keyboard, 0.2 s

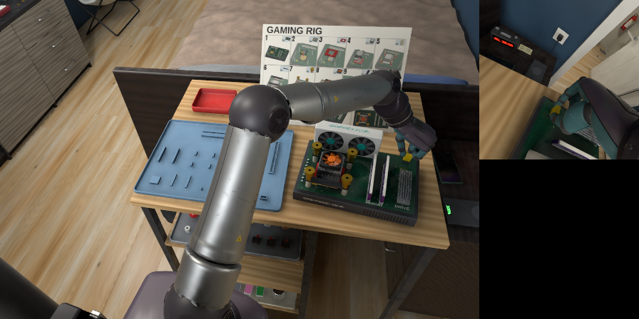R 382 693 626, 0 100 6, 94 2 -34, 4, tips 16 34 123, 16 60 126, 6 45 62, -10 43 56, -22 42 51. Base. Camera 774, -6 73 68, 100 8 0

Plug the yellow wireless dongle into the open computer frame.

> x4 thumb -1 -2 2 index -1 4 3
